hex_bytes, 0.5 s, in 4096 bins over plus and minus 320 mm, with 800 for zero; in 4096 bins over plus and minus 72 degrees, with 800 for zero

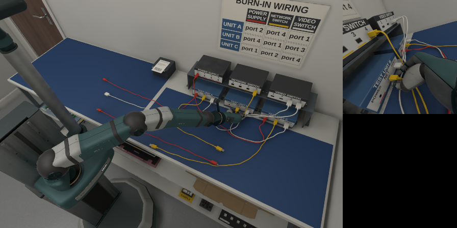R 263 927 720, 36 50 79, 87 13 -48, 12, tips 15 28 124, 15 66 126, 6 43 74. Base. Camera 1819, -8 78 62, 100 10 0

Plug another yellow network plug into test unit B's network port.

7D78037D7800806823E3F8008008007FB7F97FA8008008008018007FF
